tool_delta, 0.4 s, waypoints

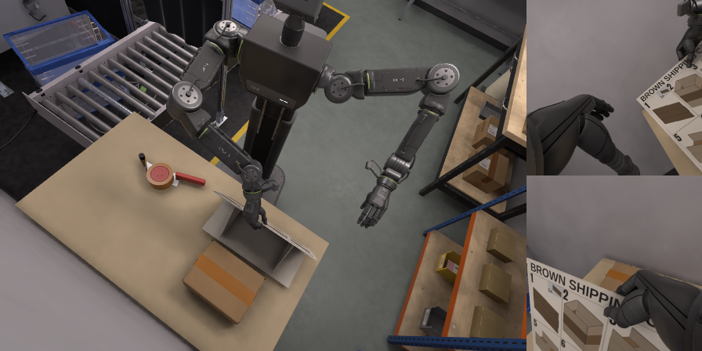R 171 941 321, 58 80 -17, -45 14 -88, 0, tips 14 33 104, 18 43 106, 3 41 105, -10 39 102, -22 38 91. L 495 856 349, -24 88 -40, 44 47 76, 81, tips 13 10 103, 17 -89 104, 3 -89 105, -10 -90 102, -23 -87 86. Base. Camera 1972, 16 87 47, 98 -18 0

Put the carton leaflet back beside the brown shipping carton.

R499502503500500500501t500498500i500501500m500502500r500503500l499503500 L500500500t500500500i500501500m500500500r500499500l500499499 B500500500
